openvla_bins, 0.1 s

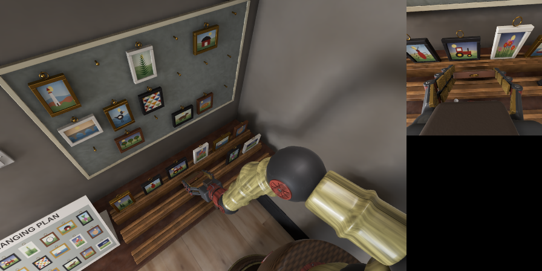R -41 210 1011, -51 -16 85, 80 -46 39, 99. Base. Camera 1037, 1 -63 -78

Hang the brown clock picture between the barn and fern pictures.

128 126 124 116 132 123 166 128 128 128
